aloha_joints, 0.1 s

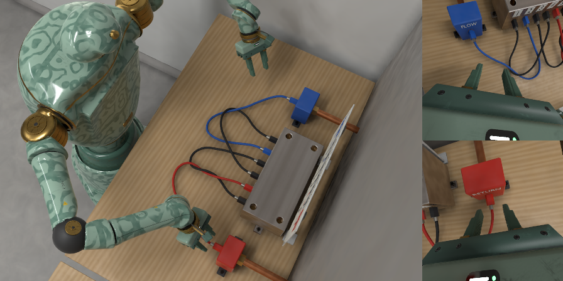R joints 110 45 -118 101 -132 63 50, 598 -248 925, 48 0 -87, 0 -100 0, 44. L joints 108 83 -101 120 -112 65 -10, 484 346 991, 46 -27 -85, -50 -86 1, 44. Torso joints 298. Base. Camera 708 -504 2415, -16 35 -92, 88 47 2
[1.881, 1.456, -1.771, 2.089, -1.948, 1.131, -0.181, 0.40, 1.915, 0.790, -2.058, 1.760, -2.300, 1.108, 0.868, 0.40, 0.298, 0.000, 0.000, 0.000]

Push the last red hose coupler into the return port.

[1.881, 1.456, -1.771, 2.090, -1.948, 1.132, -0.181, 0.40, 2.026, 0.933, -2.074, 1.936, -2.299, 1.194, 0.823, 0.40, 0.298, 0.000, 0.000, 0.000]
